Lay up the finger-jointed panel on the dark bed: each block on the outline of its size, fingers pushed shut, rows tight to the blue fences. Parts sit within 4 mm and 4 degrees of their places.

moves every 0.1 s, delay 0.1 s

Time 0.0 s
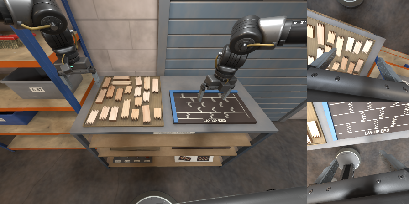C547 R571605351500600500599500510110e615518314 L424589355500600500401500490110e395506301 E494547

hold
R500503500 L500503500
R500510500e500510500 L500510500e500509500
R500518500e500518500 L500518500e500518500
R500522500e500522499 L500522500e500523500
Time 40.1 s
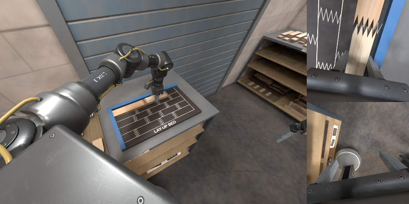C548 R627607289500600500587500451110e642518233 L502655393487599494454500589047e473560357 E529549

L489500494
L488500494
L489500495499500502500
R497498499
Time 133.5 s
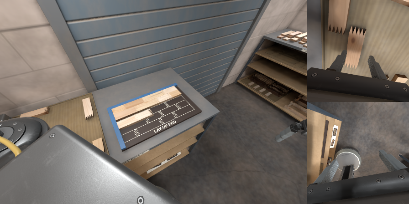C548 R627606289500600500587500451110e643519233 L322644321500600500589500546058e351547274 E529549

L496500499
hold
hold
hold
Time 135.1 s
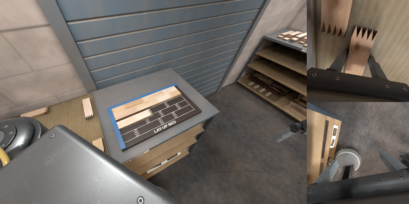C548 R627606289500600500587500451110e643519233 L320659319500600500587500549058e351555277 E529549

hold
L500498500
L500489500
L500479500e499490493
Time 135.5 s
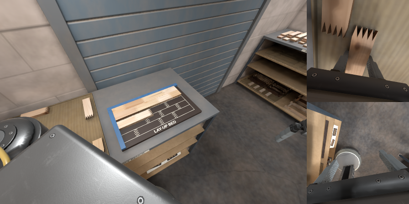C548 R627606289500600500587500451110e643519233 L320658319500600501587500549047e351555276 E529549

L501471500e498487492
Re500500500 L501469500e500485493
L500479500e500488496
L500492500e500496499
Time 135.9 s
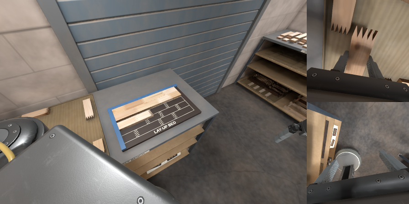C548 R627608290500600500587500451110e643519233 L320650319500600501587500550047e351551273 E529548

Le500498500
L500501500
hold
hold
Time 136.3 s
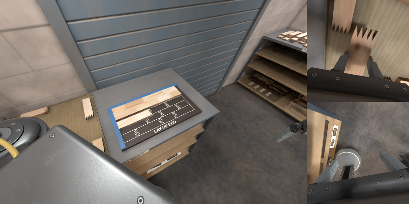C548 R627606289500600500587500451110e643519233 L320646319500600501587500549047e351549273 E529549

L510499501499498500500
L520499504499496499500
L533500509500493499500
L541500511500491500500
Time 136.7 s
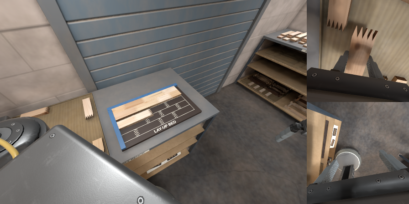C548 R627606289500600500587500451110e643519233 L324646319500600500586500552047e351549272 E529549

L550500514500489500500e500509495
L553499515500488500500e499504501
L555499516500488499500e500498509
L556500515500488499500
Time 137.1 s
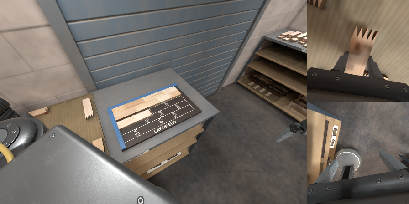C548 R627606289500600500587500451110e643519233 L345646325500600500576500565047e351551271 E529549

L556500516500488499500
L556499516500487500500
L555499516500487500500
L555500516500487500500e506498535
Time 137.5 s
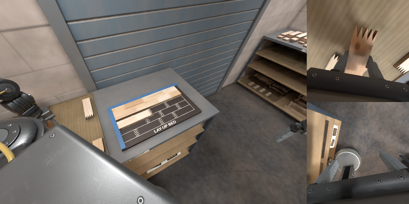C548 R627606289500600500587500451110e643519233 L368646332500600500563500577047e351551278 E529549

L556500516500488499500e507499539
L556500516499487499500e510503544
L556500515499487499500
L556499516500487500500
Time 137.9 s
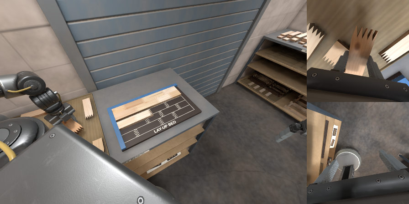C548 R627607289500600500587500451110e643519233 L390646338500600500548500587047e354551293 E529549

L555499515500488500500
L555499516500487500500
L556500516500487499500
L556500516500487499500
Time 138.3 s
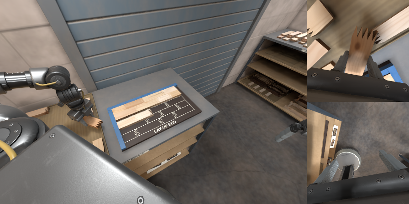C548 R627606289500600500587500451110e643519233 L413646344500600500532500595047e363554314 E529549

L556500515500488500500
L555499515500488500500e543502548
L555499516500487500500e546499545
L555499516500487500500
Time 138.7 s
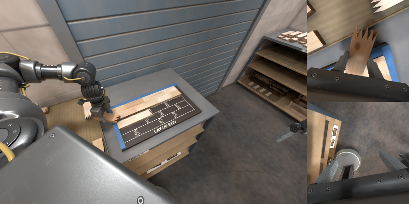C548 R627606289500600500587500451110e643519233 L436646350500600500516500599047e379556334 E529549

L555500515500488500500e550499537
L556500515500488499500e554495534
L555499516500487499500e553493529
L556499516500487500500e557495526
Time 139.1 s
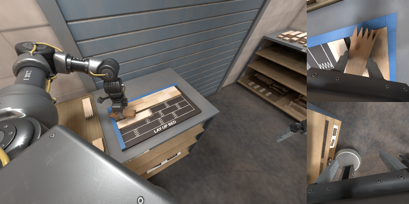C548 R627606289500600500587500451110e643519233 L458646356500600500498500600047e400555349 E529549

L555499515500488500500e556496522
L555499515500488500500
L555500516501488499500
L555499516501488499500
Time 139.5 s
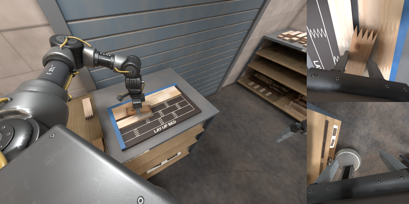C548 R627606289500600500587500451110e643519233 L478646362500600499483500598047e423553358 E529549

L555500515500487500500e557498507
L554499514500487500500e557493504
L551499514501489500500e554494501
L544499513501491500500
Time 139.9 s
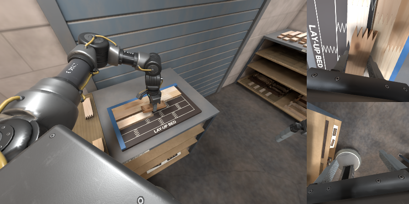C548 R627606289500600500587500451110e643518233 L503646369500600500463500593047e445552361 E529549

L534499510500493499500
L524500507500494499500
L512500504
L504499501
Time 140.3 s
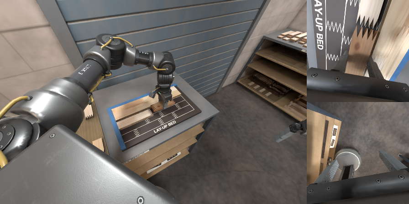C548 R627607289500600500587500451110e643519233 L516646373500600500454500589047e460553360 E529549

hold
hold
L500500500
L499504501
L498512501500499500500
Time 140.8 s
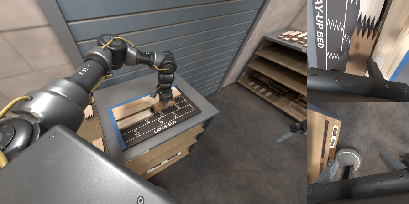C548 R627607289500600500587500451110e643519233 L516646373501600500454500589047e462553360 E529549

L497518501
L497520500
L495517498
L492512496
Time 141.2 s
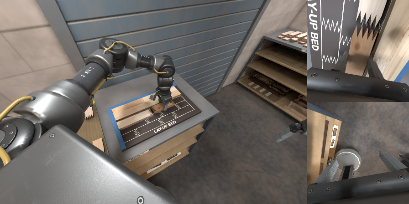C548 R627607289500600500587500451110e643519233 L515652373500600500454500589047e462557359 E529549

L489506494
L488502493500500501500
L487501493
L488501494499500501500
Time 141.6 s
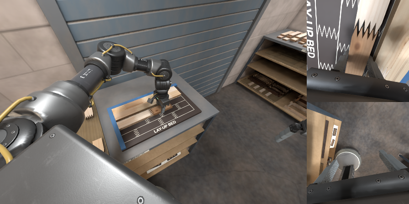C548 R627607289500600500587500451110e643519233 L512656371500600500453500589047e458560360 E529549

L488501494
L490501495499500502500
hold
hold
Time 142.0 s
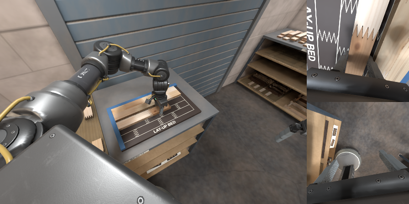C548 R627607289500600500587500451110e642519233 L509655370500600500454500589047e455559360 E529549

L493501497499499502500
hold
L494501497
hold
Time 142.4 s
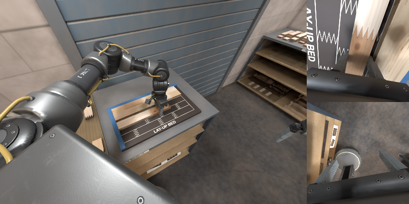C548 R627607289500600500587500451110e642519233 L509655370500600500454500589047e455559360 E529549

hold
L493501496
hold
hold
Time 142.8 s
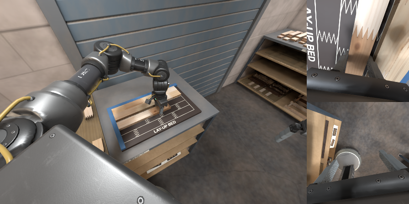C548 R627607289500600500587500451110e642519233 L509655370500600500454500589047e455559360 E529549

hold
L496501497499500501500
L499501499500500500510
L499501499500500500507
hold
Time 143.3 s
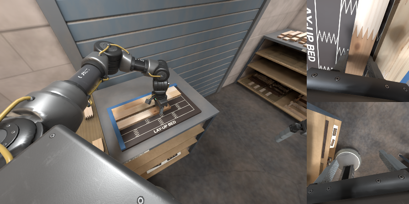C548 R627607289500600500587500451110e642519233 L509655370500600500454500589047e455560360 E529549

hold
L501498500
R501500499 L501490500e501490501
L499481500
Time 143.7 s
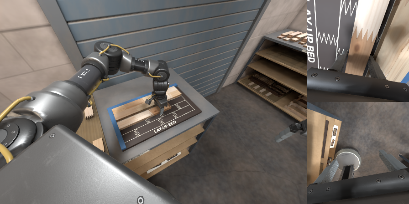C548 R627607289500600500587500451110e643519233 L509656370500600500454500589054e456560360 E529549

L489476499
R499500500 L475477498499500501504
L458485499
L447494499499500502500
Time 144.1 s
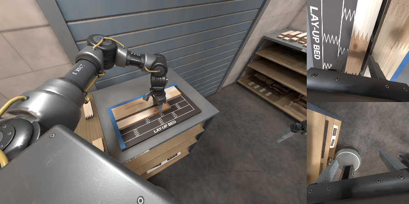C548 R627607289500600500587500451110e642519233 L507648370500600500454500589054e450553361 E529549

L441499499499500502500
Re500500500 L441499498499500502500e450495494
L441499497499501502500e450494491
L442499497499501502500
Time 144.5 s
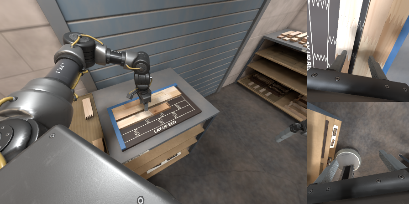C548 R627607289500600500587500451110e643519233 L483645369497600499454500589058e431551360 E529549

L442499498499500502500
L440499498499500502500
L440500497498500502500
L441500497499500502500
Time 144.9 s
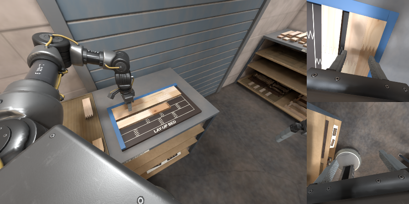C548 R627606289500600500587500451110e643519233 L462645368495600498455500589058e410550354 E529549

L442499498499500502500e460498476
L442499498499501503500e461497477
L441499498
L441500498499500502500
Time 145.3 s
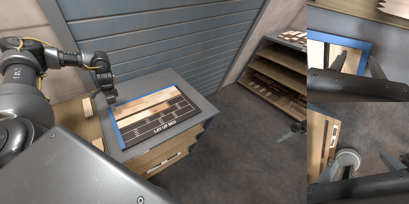C548 R627606289500600500587500451110e643519233 L435645368492600496455500589058e392550345 E529549

L440500498499500502500
L441499498499500502500
R500499500 L441499497499500503500
L441499497
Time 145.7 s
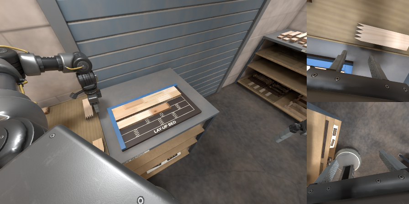C548 R627607289500600500587500451110e643519233 L411645367490599494455501590058e378552333 E529549

L441499498499501502500
L441500498499501502500
L441500498499500503500
L441500497500500503500
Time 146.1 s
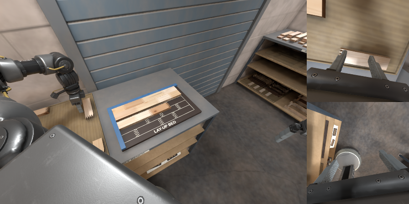C548 R627607289500600500587500451110e643519233 L387645366488599493456501590058e369553323 E529549

L442499498500500503500
L441499498
L441499498499501502500
L441499498499501503500
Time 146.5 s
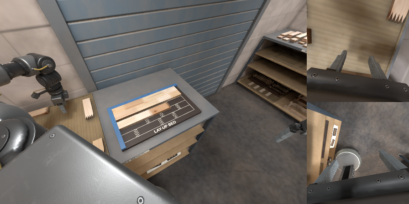C548 R627607289500600500587500451110e643519233 L366645365485599492456500590058e365554316 E529549

L442499499
L441499499500500503500
L442500499499500503500
L443500499
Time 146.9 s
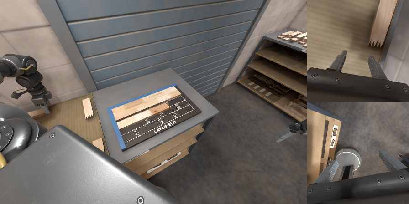C548 R627607289500600500587500451110e643519233 L341645364483598491457501590058e365555316 E529549

L449500499499501502500
L455500500500501503500e527523532
L464500502e525531524
L471498502
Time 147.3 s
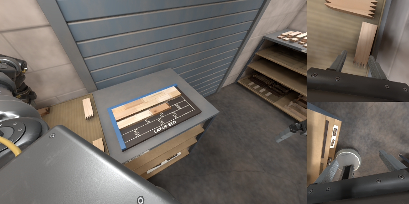C548 R627607289500600500587500451110e643519233 L317645363480597490457501590058e374560328 E529549

L484499501
L493500500
L499500501500500501500
hold
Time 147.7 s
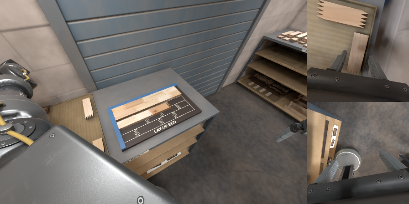C548 R627606289500600500587500451110e643519233 L309644363479597490457500590058e378568331 E529549

hold
hold
L507505503
L514510506
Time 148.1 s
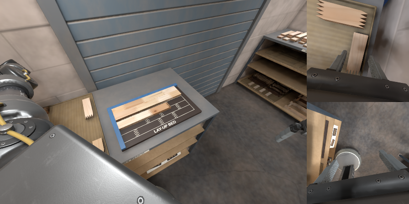C548 R627606289500600500587500451110e643519233 L309644364478597490457500590058e378568331 E529549

L522514510
L524516511
L520518510
L513519506
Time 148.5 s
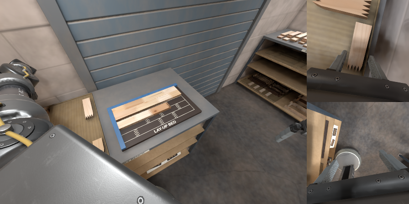C548 R627606289500600500587500451110e643519233 L317649367478597490457500590058e380567333 E529549

L506517502
L503514501
hold
L500502500
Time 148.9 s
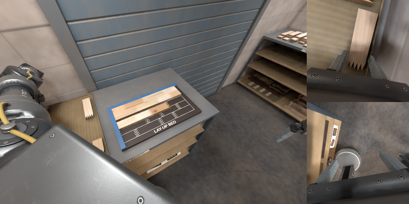C548 R627606289500600500587500451110e643519233 L320655369478597489457500590058e381570334 E529549

hold
L500500499500500500475
hold
hold
